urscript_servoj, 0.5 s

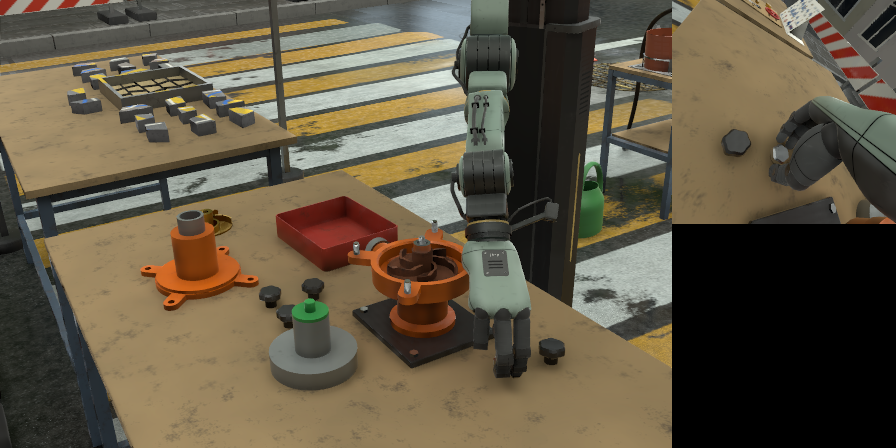R joints -31 32 50 7 -45 -11, 658 394 809, 0 0 -100, 78 63 0, 37, tips 20 27 148, 30 84 150, 8 84 149, -13 50 73. Torso joints 734. Base. Camera 1483 853 1440, -66 -62 -41, -67 74 -5
servoj([-0.5475, 0.5568, 0.8729, 0.1146, -0.7905, -0.1893])
rq_move(172)
set_thumb([0.020, 0.027, 0.148])
set_index([0.030, 0.084, 0.150])
set_middle([0.008, 0.084, 0.149])
set_ring([-0.013, 0.050, 0.073])
set_torso([0.734])
set_base([0.000, 0.000, 0.0000])

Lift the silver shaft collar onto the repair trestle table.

servoj([-0.5300, 0.4931, 1.2278, 0.0974, -1.0763, -0.1626])
rq_move(167)
set_thumb([0.019, 0.026, 0.148])
set_index([0.030, 0.085, 0.150])
set_middle([0.008, 0.085, 0.149])
set_ring([-0.013, 0.049, 0.080])
